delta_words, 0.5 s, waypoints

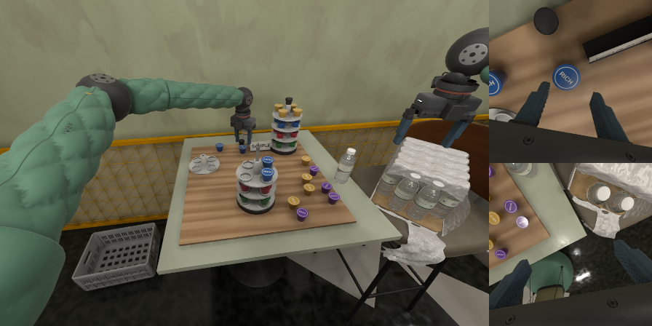R 477 265 457, 0 100 0, 99 0 -14, 110. L -8 477 835, 0 100 -1, 89 -1 -46, 54. Base. Camera 565, 0 59 81, 100 0 0

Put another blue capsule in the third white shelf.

R near 1 tipaway 0 L left 3 down 9 away 11 tipaway 1 B500500500
